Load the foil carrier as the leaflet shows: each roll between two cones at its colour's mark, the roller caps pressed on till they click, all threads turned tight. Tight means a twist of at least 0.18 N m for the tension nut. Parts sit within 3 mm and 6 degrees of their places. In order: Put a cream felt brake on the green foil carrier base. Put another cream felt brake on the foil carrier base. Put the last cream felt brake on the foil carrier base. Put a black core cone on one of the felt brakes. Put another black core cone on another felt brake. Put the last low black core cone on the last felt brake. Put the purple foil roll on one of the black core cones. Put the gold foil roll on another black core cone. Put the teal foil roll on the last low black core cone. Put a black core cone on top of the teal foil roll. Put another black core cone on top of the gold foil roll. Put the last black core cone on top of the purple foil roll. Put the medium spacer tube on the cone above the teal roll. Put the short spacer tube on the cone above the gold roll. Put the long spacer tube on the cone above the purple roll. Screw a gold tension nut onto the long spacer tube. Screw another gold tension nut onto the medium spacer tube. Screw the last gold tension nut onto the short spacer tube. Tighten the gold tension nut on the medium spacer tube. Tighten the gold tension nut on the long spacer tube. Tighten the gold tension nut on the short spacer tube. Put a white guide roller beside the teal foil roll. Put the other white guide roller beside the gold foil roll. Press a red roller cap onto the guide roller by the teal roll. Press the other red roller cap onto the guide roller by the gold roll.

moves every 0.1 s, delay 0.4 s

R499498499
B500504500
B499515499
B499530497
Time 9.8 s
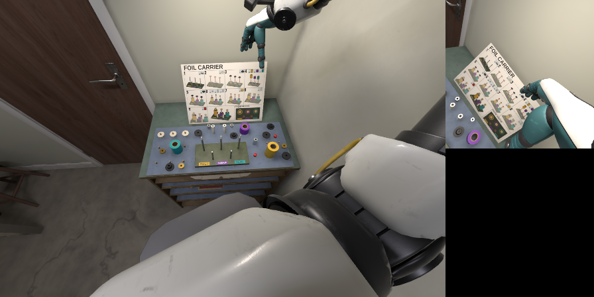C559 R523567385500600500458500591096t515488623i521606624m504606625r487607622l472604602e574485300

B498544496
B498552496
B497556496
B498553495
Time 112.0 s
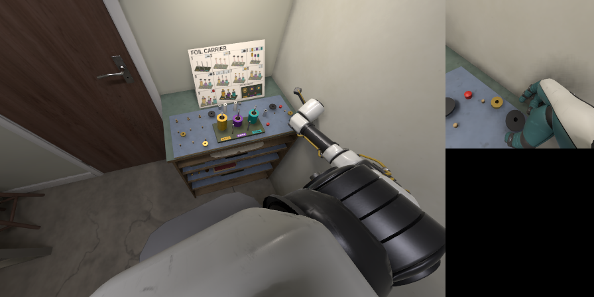C559 R598651394481593532586500551041t515508624i515585625m507544574r490540566l478539559e595597285

R499513497t500504500
R499509499i500498500
R499504500t500506500i500493500m500500498r500501498l500500499
Rt500501500i500498500m499500500r500501500l501500500
Ri500502500m500500501
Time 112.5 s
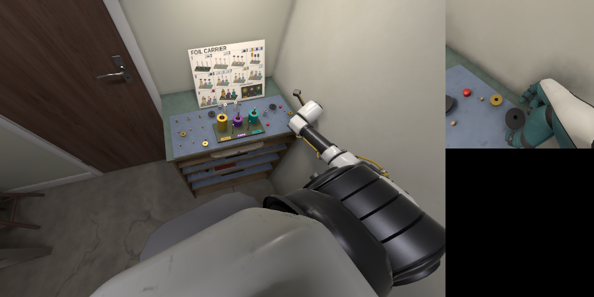C559 R598654393481593532586500550036t515511624i515581625m507544574r490540566l478539559e594599284

Ri500504500r500500501l500500501
Rt500506500i500495500
Rt500510500i500495500
Rt500503500i500498500
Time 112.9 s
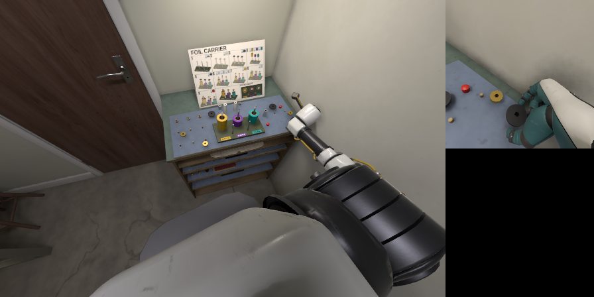C559 R598657393481593532586500551029t515515624i515576625m506544573r490541565l479539559e592601284

Rt501506499i501494499m500500498r500500499l501500498
Rt501509498i501488498m500500497r500500497
Rt501511498i501488498m500500497l501500497
Rt501511498i501489498m500500497r500500497
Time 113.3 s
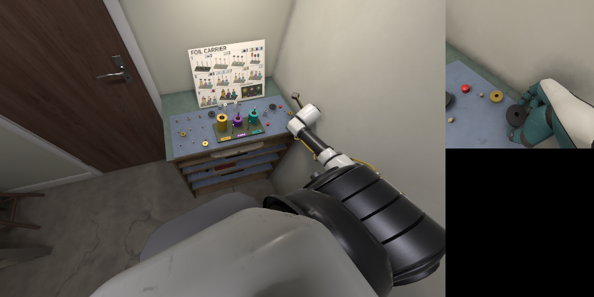C559 R598657393481593532586500550026t515519625i515575626m507544574r490541566l478539560e592601284

Rm500500497r500500497l501500497
Rm500500497r500500497
Ri501489498m500500497r500500497l500500498
Rm500500497r500500497l500500498
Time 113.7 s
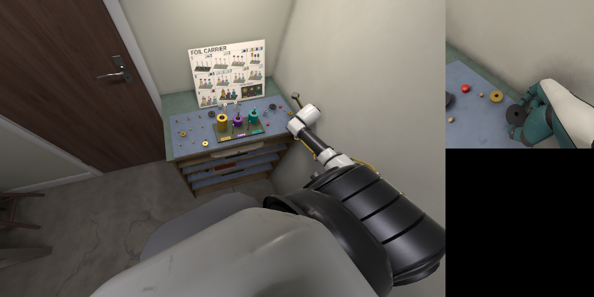C559 R598657393481593532586500550022t515521624i515573625m507544571r490541563l479539557e592601284

R499498499
R499494499t500511498m500500497r500501497l500501498
R499489499
R499485500
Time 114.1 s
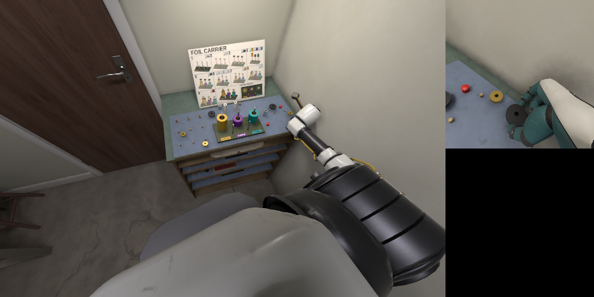C559 R598657393481593532586500550022t515521624i515573625m507544568r490540560l479539554e592601284

R498483500m500501498r499501499l500501499
R492483499500499500500
R485482499500496500500
R477481500500490500500t501511498r500502499l500501499
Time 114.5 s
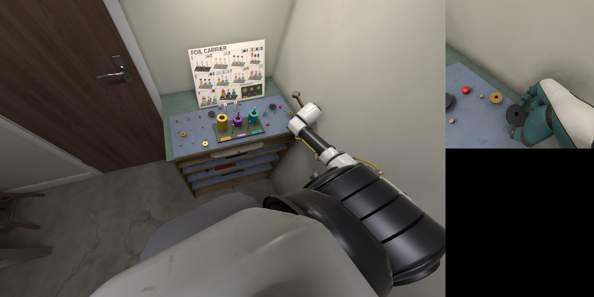C559 R598654393481593533586500550022t515521624i515573625m507544564r490541557l479540552e593600284

R472480500500484500500
R469479500500481500500
R468478500500480500500
R469478500500481500500
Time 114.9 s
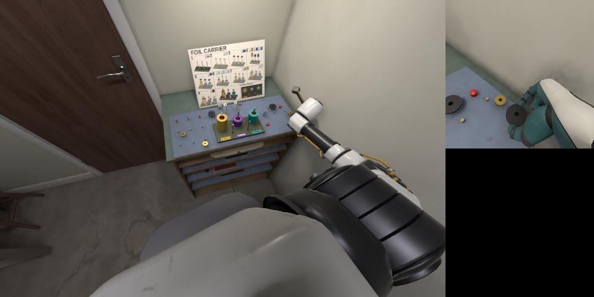C559 R594648393480593532584500554023t514521624i515573625m507545563r490542556l478541551e596596284

R469479500499481500500
R468479500499481501500
R467479500500481501500
R468480500500481500500
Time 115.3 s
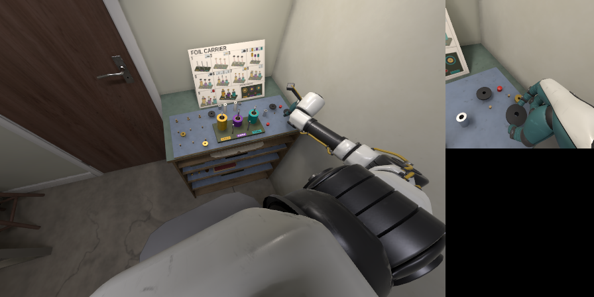C559 R581640393473593526567499574023t515521624i515573625m507545563r490543556l478542551e601589284

R468480501500481500500
R468480501500481500500
R466480500500481500500
R466482500500481500500
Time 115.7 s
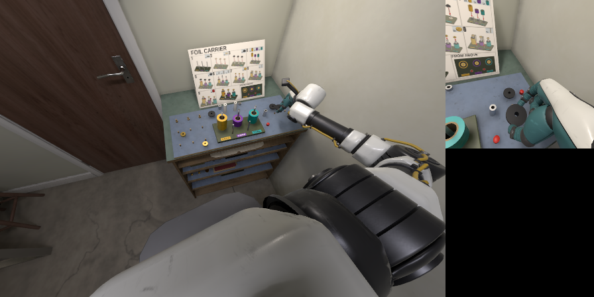C559 R568632393467593517545500589023t515521624i515573625m507545563r490543556l478542551e605581287

R466484500500481501500
R466487501500481501500
R468491501500483500500
R476500500500488500500
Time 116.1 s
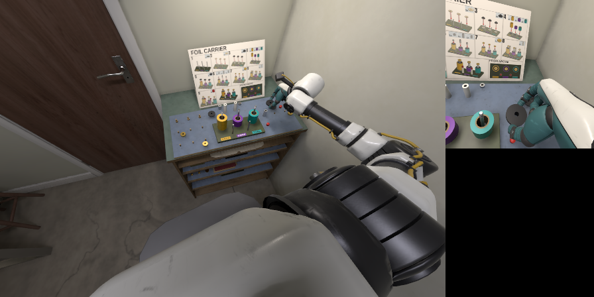C559 R555625393464593507520500598023t515521624i515573625m507545563r490543556l478542551e603582290

R485506499500494500500
R494505499500498500500
R498500499
hold
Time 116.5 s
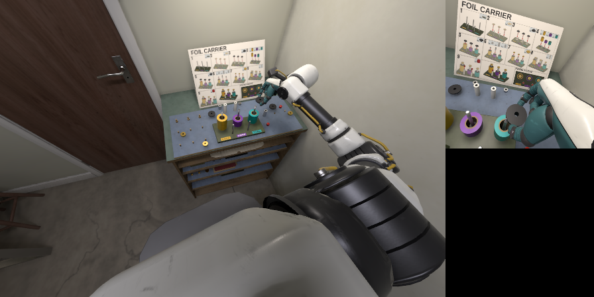C559 R542620393462593498494500600023t515521624i515573625m507545563r490543556l478542551e594591295

hold
R499502498
R500504497
R500503497
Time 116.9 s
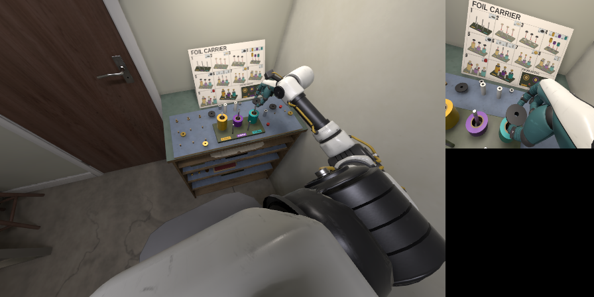C559 R540623393462593496491500600023t515521624i515573625m507545563r490543556l478542551e590595296

hold
R499501499
R499505499
R499511499
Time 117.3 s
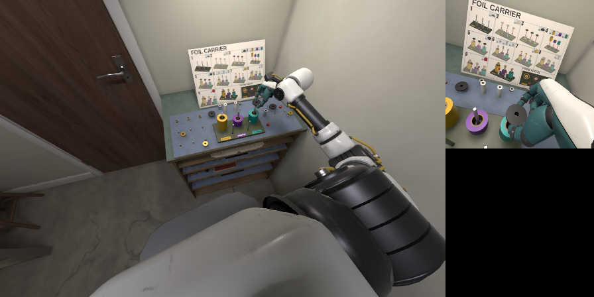C559 R540624392462593497491500600023t515521624i515573625m507545563r490543556l478542551e590595296

R499516499501500499500
R499521499
R499524499
R499523499
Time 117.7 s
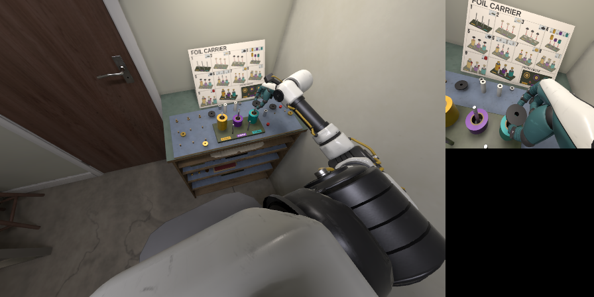C559 R540626392462593497491500600023t515521624i515573625m507545563r490543556l478542551e590596295

R499519499
R499510499
R499503499
hold
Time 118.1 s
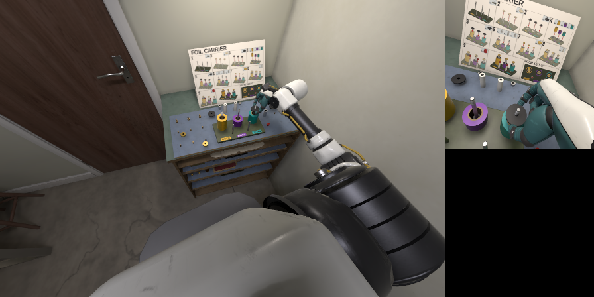C559 R540635392463593497491499600023t515521624i515573625m507545563r490543556l478542551e587601293

hold
R499498499t501505499i501494499
R499496499t500499500i500499500
R499491499t500498500i500502500
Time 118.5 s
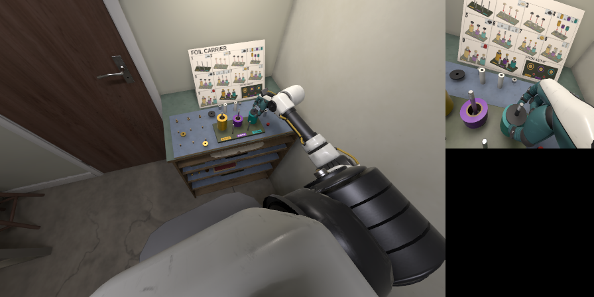C559 R540639392463593498491499600023t515521624i515573625m507545563r490543556l478542551e584604292

R499483500500499500500t500496500i500504500
R498470500500496500500t500491500i500508500m500499503r500499502l500499501
R496460501500493500500m500499507r500496504l501498505
R490457502500491500500t500495500m500498507r500499505l500499504
R483461504500491500500m500500506r500499503l501498504
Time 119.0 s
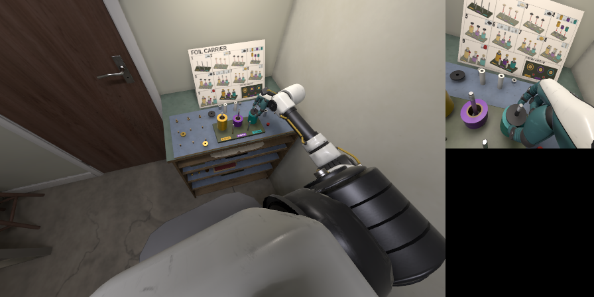C559 R540638392463593497491499600026t515519624i515575625m507545563r490543556l478542551e585603292

R474473506500491500500m500500505r500501504l501499504
R465485508500492500500l501499504
R457499511499491500500r500501503
R452508513500489500500r500500502
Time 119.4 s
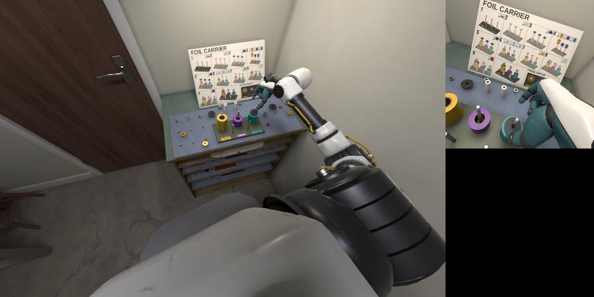C559 R537623393463593494481499598036t515512624i515582625m507543570r490541560l478540555e588596297

R449516513500488500500m500500501l500500501
R450521512500489500500r500499501
R452525511500489500500r500499501
R454527511501489500500
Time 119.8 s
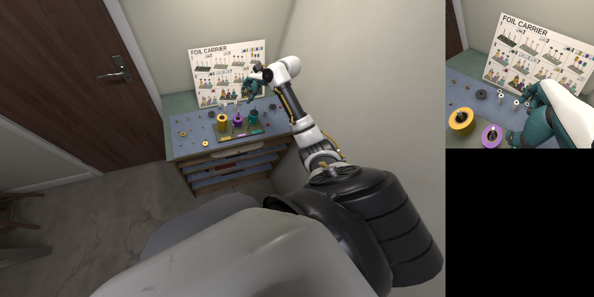C559 R523619397464593488469500595036t515511624i515582625m507543574r490542564l479539559e572602306

R456530510501489500500
R458533510501489499500r500500501
R465535508501489499500
R473534507501490500500
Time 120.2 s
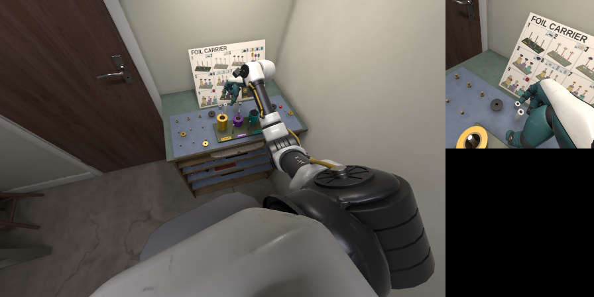C559 R503628402466592482453500588036t515511624i515582625m507543574r490541565l479539559e548605313

R483530503501494500500
R492522501501497500500
R498513499
hold
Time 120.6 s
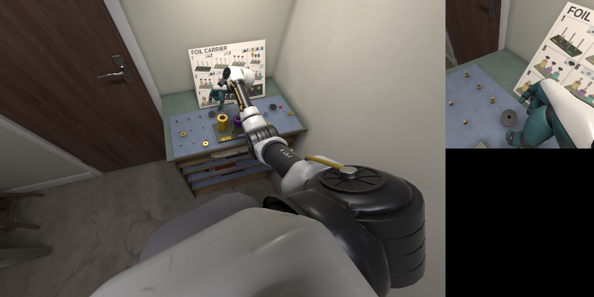C559 R487643406470593477439500579036t515511624i515582625m507543574r490540566l479539560e531600319

hold
R500498498500500500500
hold
hold
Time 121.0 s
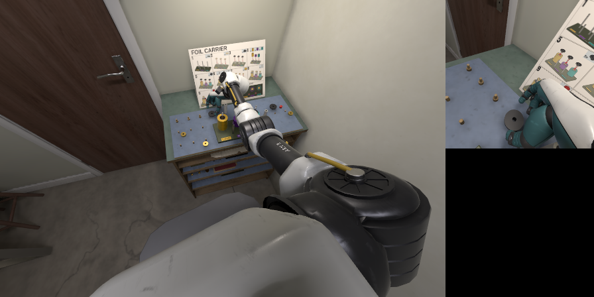C559 R484651407471593476436500576036t515511624i515582625m507543574r490540566l479539560e525594323

hold
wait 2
R501498498
hold
hold
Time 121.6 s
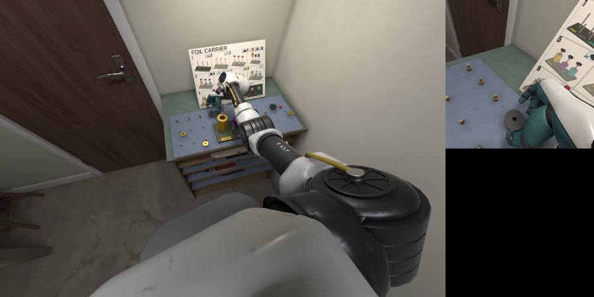C559 R484651407471593476436500577036t515511624i515582625m507543574r490540566l479539560e525594323

hold
R499504498
R499511497
R499512497
R499508498
hold
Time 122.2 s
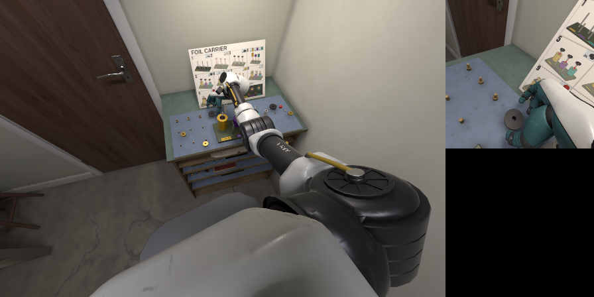C559 R484651407471593476436500577036t515511624i515582625m507543574r490540566l479539560e525594323

hold
R500498498
hold
hold
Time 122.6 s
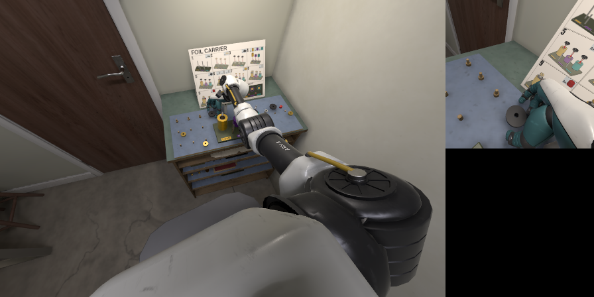C559 R484656407471593476436500576036t515511624i515582625m507543574r490540566l479539560e524592324

Rt500506500i500494500
Rt500512500i500488500
Rt500512500i500488500
Rt500503500i500497500m500500499r500500499
Rt501505499i501494499m500500497r500500498l500501498
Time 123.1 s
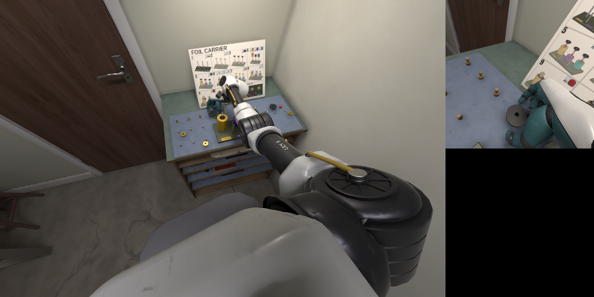C559 R484657407471593476436500577036t515512624i515582625m507543574r490540566l479539560e524592324

Rt501510498i501490498r500500497l501500497
Rm500500497r500500497l501501497
Rt501511498i501488498m500500497r500500497l501501497
Rt501511498m500500497r500500497
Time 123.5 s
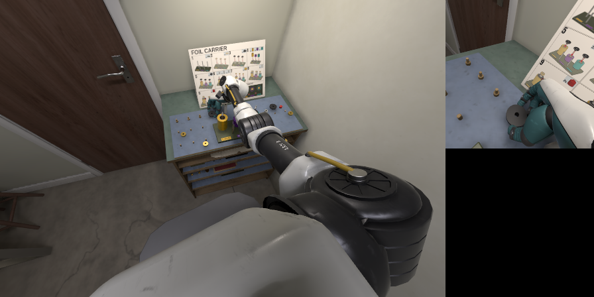C559 R484657407471593476436500577024t515520624i515574626m507543574r490541566l479539559e524592324

Rm500500497r500500497l500500498
Rm500500497r500500497l500500498
R500497498
R500493498m500500497r500501497l500501498
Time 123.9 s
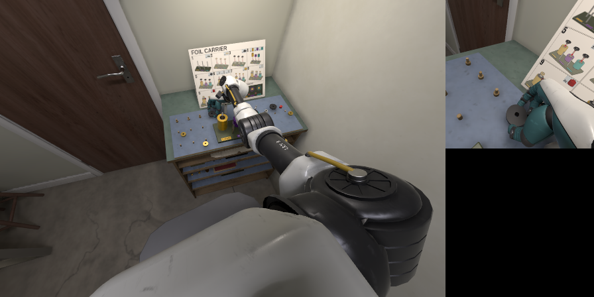C559 R484657407471593476436500577022t515521624i515572625m507543570r490541562l479540556e524592324

R500489498
R500485498
R499481498m500501498r499501499l500501499
R499475498500499500500
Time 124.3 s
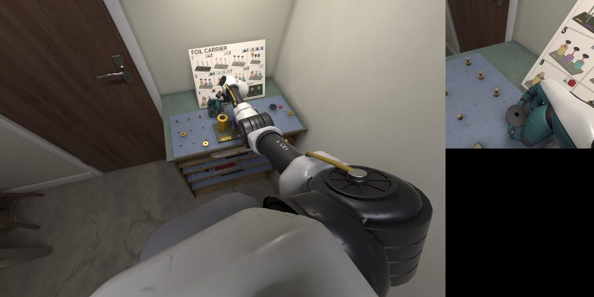C559 R484657407471593476436500577022t515521624i515572625m507543566r490540559l479540553e524592324

R500469497500497500500
R502458494500495500500m500501499r500501499
R505450489500492500500
R511449481500491500500
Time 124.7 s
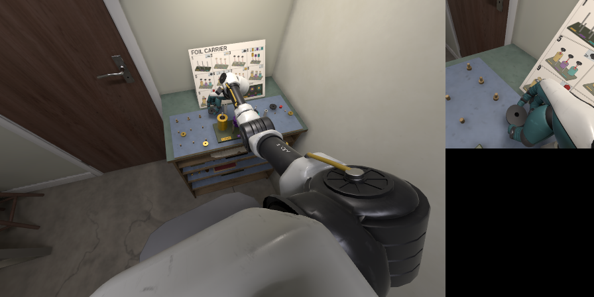C559 R484651406471593476436500577022t515521624i515572625m507544564r490542557l478542552e525594323

R516452473500491500500
R521461464499491500500
R523470460499491500500
R523483461499491500500
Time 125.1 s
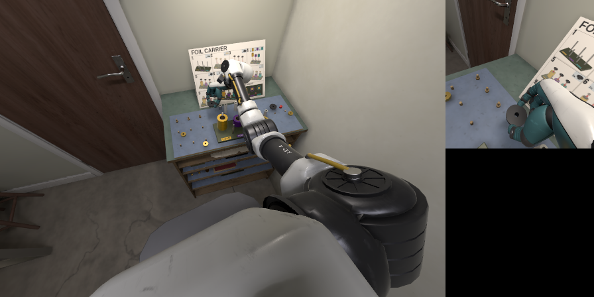C559 R486634404473593474430499571022t515521624i515572625m507545562r490543556l478542551e528596322

R518494467499493500500
R511505479499495500500
R506511488
R502508495499499501500
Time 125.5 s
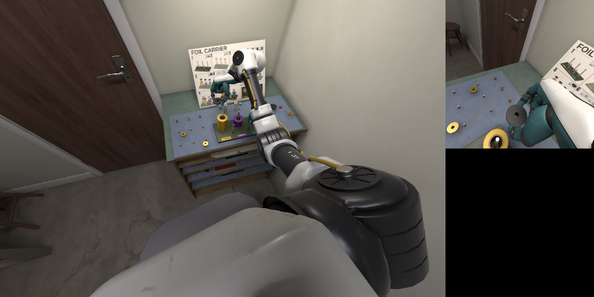C559 R494619390477593472422499562023t515521624i515572625m507545562r490543556l478542551e540602318

hold
hold
hold
R498501498
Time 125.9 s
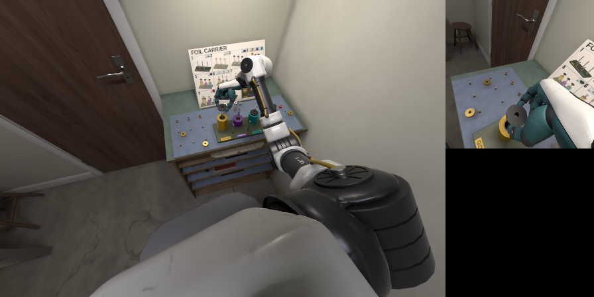C559 R499622382479593470418500558023t515521624i515572625m507545562r490543556l478542551e548606313

R498504498
R498506498
R499506498
R500508498
R500512498499500501500
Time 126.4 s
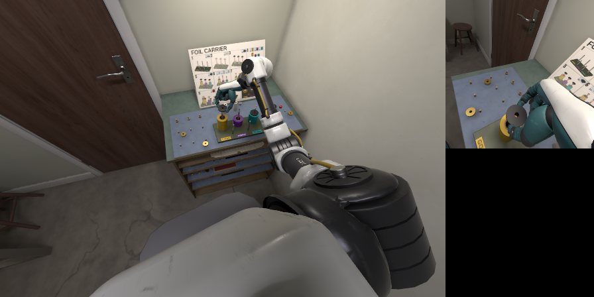C559 R499623382478593470418500557023t515521624i515572625m507545562r490543556l478542551e549606312

R500515499
R500517499
R500516499501500500500
R499513498
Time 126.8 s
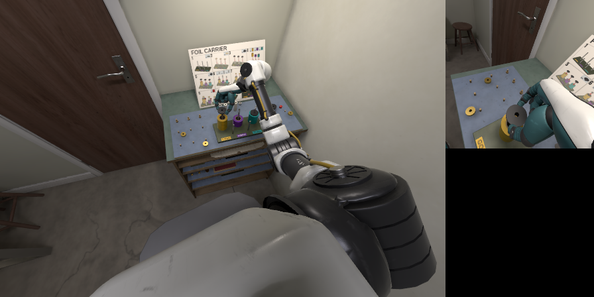C559 R498626382478593469418500557023t515521624i515572625m507545562r490543556l478542551e549607311

R499507498
hold
Rt500511498
R500499499
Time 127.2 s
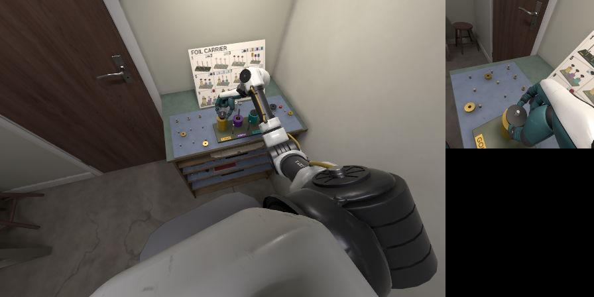C559 R499633382477592469418499557023t515521624i515572625m507545562r490543556l478542551e549608309

Rt499508499i501491499
R500498499t500503500i500497500
R499495499t500499500i500501500
R499489499500501500500t501497500i500503500
R501480499500502500500t500495500i500505500
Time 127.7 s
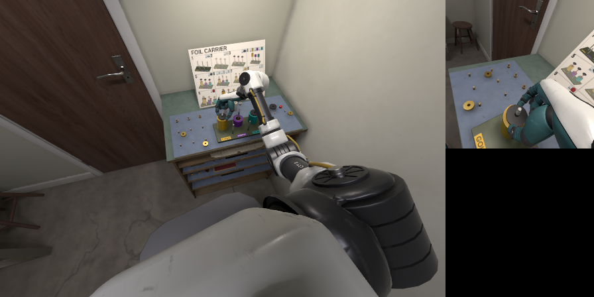C559 R499635382477592469418499557022t515521624i515572625m507545562r490543556l478542551e548609309

R505472501500506500500t500491500i500510500m500499505r500500503l501498502
R511467504500511500500t500493500i500508500m500498507r500499504l500499502
R522470509500515500500t500496500i500504500m500499508r500497505l501498505
R532476514500516500500m500500506r500498506l500499504
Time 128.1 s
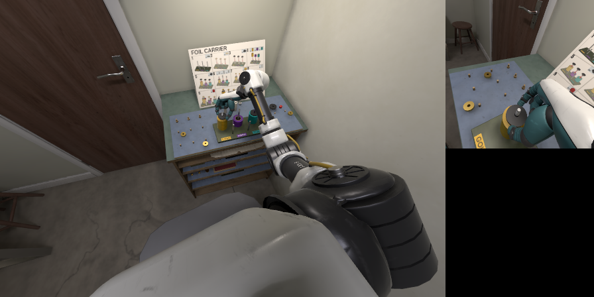C559 R498634382477592469418499558025t515519624i515574626m507545562r490543556l478542551e548609309

R540485519500517500500m500500505
R544491521500518500500r500501503l500500502
R547497522500519499500r500500502l500500502
R546500522500519499500
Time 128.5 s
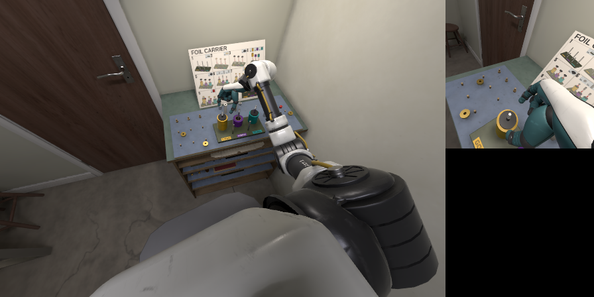C559 R503623384473592473427499568037t515511624i515583626m507543569r490541560l478540554e555606310

R546504522500519500500l500500502
R546507522500519500500
R545508522501519500500
R545510521501519499500
